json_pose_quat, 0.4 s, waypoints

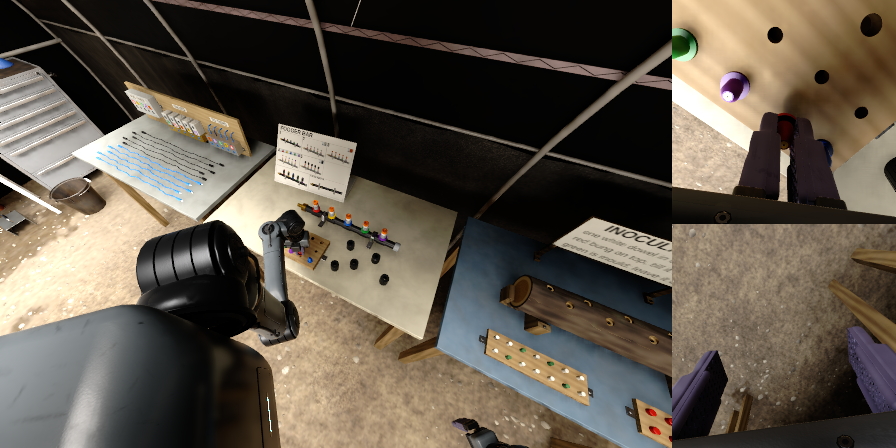R 468 -163 925, 0 0 -100, 0 100 0, 94. L 163 542 883, 0 0 -100, 97 -25 0, 12. Base. Head 73 55. Camera 180 69 1720, 16 55 -82, 96 -29 0
{"right": {"position": [0.468, -0.163, 0.925], "rotation": [0.000, 0.000, -1.000, 0.000], "gripper": 0.094}, "left": {"position": [0.163, 0.542, 0.883], "rotation": [0.000, -0.791, -0.612, 0.000], "gripper": 0.012}, "base": [0.000, 0.000, 0.000], "head": [1.282, 0.958]}

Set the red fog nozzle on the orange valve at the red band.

{"right": {"position": [0.469, -0.163, 0.925]}, "left": {"position": [0.237, 0.666, 0.947], "rotation": [0.001, -0.791, -0.612, 0.001], "gripper": 0.000}}
